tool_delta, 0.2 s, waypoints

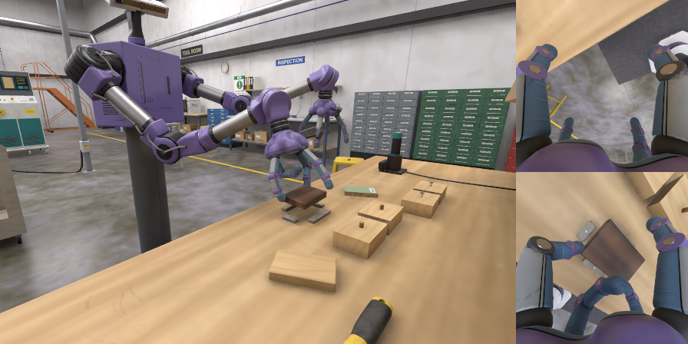R 117 255 756, 26 94 -23, -67 0 -74, 114, tips 0 -57 178, 109 0 179, 0 77 180, 26 0 114. L 301 159 1228, 2 99 15, -43 15 -89, 195, tips 0 110 179, 110 0 179, 0 -110 179, -110 0 179. Camera 321, 0 26 97, 100 0 0

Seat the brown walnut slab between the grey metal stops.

R492498518498503499485t500517495i500500500m500477498r500500501 L500500500
